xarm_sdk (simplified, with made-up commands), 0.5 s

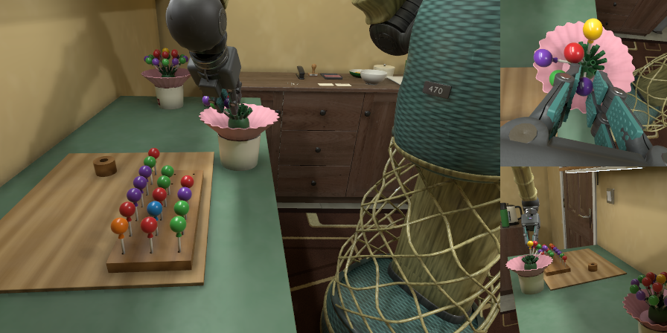R 614 -208 190, -48 -52 -71, -71 70 -3, 19. Camera 917 392 380, -46 -76 -46, -86 51 2
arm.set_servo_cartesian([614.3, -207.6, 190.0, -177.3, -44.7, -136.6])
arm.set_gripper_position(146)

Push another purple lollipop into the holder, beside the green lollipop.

arm.set_servo_cartesian([620.5, -216.0, 188.7, -176.9, -44.6, -143.8])
arm.set_gripper_position(87)
